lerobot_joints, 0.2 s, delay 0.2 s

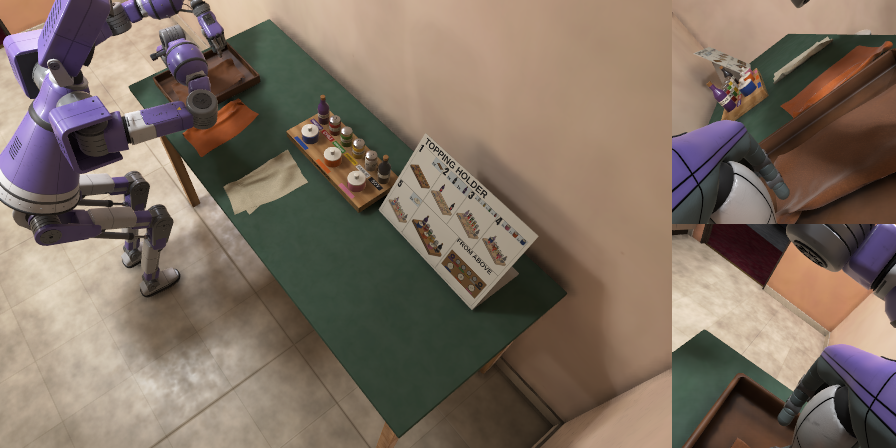R joints 115 15 -75 100 86 -68 -8, 448 128 77, 1 -3 -100, 0 100 -3, 12, tips 15 28 125, 15 65 125, 6 44 74, -10 40 66. L joints 113 31 -65 54 113 -82 -72, 635 131 62, 1 -15 -99, 0 99 -15, 16, tips 15 -25 125, 15 -68 126, 6 -44 74, -10 -40 66. Torso joints 276. Base. Camera 53 -1395 1367, 31 42 -85, 79 -61 -1
{"right_j1.pos": 115.1, "right_j2.pos": 15.0, "right_j3.pos": -75.4, "right_j4.pos": 99.9, "right_j5.pos": 85.9, "right_j6.pos": -68.2, "right_j7.pos": -7.9, "right_grip.pos": 12, "right_thumb_x.pos": 14.9, "right_thumb_y.pos": 27.7, "right_thumb_z.pos": 124.6, "right_index_x.pos": 15.0, "right_index_y.pos": 65.5, "right_index_z.pos": 125.1, "right_middle_x.pos": 6.4, "right_middle_y.pos": 43.6, "right_middle_z.pos": 74.2, "right_ring_x.pos": -9.9, "right_ring_y.pos": 40.2, "right_ring_z.pos": 66.0, "left_j1.pos": 112.5, "left_j2.pos": 31.0, "left_j3.pos": -65.0, "left_j4.pos": 53.6, "left_j5.pos": 113.2, "left_j6.pos": -81.7, "left_j7.pos": -71.6, "left_grip.pos": 17, "left_thumb_x.pos": 15.2, "left_thumb_y.pos": -24.9, "left_thumb_z.pos": 124.6, "left_index_x.pos": 15.0, "left_index_y.pos": -68.4, "left_index_z.pos": 125.6, "left_middle_x.pos": 6.4, "left_middle_y.pos": -43.6, "left_middle_z.pos": 74.3, "left_ring_x.pos": -10.1, "left_ring_y.pos": -40.0, "left_ring_z.pos": 65.8, "t1.pos": 275.6, "forward.pos": 0.0, "left.pos": 0.0, "turn_left.pos": 0.0}

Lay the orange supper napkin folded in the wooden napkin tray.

{"right_j1.pos": 115.6, "right_j2.pos": 18.8, "right_j3.pos": -72.7, "right_j4.pos": 104.6, "right_j5.pos": 88.1, "right_j6.pos": -68.9, "right_j7.pos": -6.8, "right_grip.pos": 12, "right_thumb_x.pos": 14.9, "right_thumb_y.pos": 27.8, "right_thumb_z.pos": 124.6, "right_index_x.pos": 14.9, "right_index_y.pos": 66.3, "right_index_z.pos": 125.3, "right_middle_x.pos": 6.3, "right_middle_y.pos": 43.6, "right_middle_z.pos": 73.4, "right_ring_x.pos": -9.9, "right_ring_y.pos": 40.4, "right_ring_z.pos": 66.0, "left_j1.pos": 117.0, "left_j2.pos": 30.5, "left_j3.pos": -67.2, "left_j4.pos": 60.1, "left_j5.pos": 109.4, "left_j6.pos": -82.9, "left_j7.pos": -62.0, "left_grip.pos": 16, "left_thumb_x.pos": 15.2, "left_thumb_y.pos": -25.2, "left_thumb_z.pos": 124.3, "left_index_x.pos": 15.1, "left_index_y.pos": -67.8, "left_index_z.pos": 125.3, "left_middle_x.pos": 6.4, "left_middle_y.pos": -43.6, "left_middle_z.pos": 74.4, "left_ring_x.pos": -10.1, "left_ring_y.pos": -40.1, "left_ring_z.pos": 65.2, "t1.pos": 275.6, "forward.pos": 0.0, "left.pos": -0.1, "turn_left.pos": 0.0}
